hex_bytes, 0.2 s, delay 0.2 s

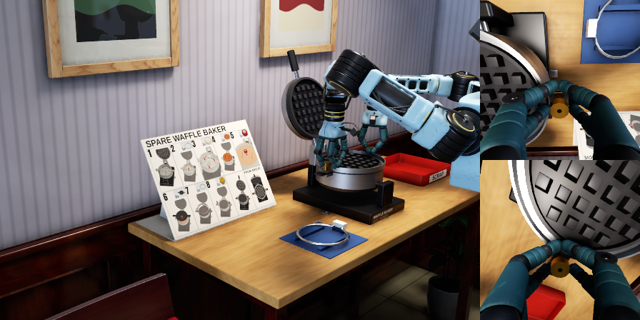R 449 490 1840, -1 100 0, -95 -1 30, 0, tips 19 -5 130, 19 9 130, -19 19 131, -19 -19 131. L 284 488 1661, 0 100 0, -73 0 -68, 0, tips 19 4 130, 19 -9 130, -19 -20 131, -19 20 130. Base. Camera 664, 0 28 96, 100 -1 0

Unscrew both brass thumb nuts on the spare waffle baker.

8008008007FE8017ECFFF8008008008008008008008008008008008008017FC7FF7FF7FF7EDFFF800800800800800800800800800800800800800800800
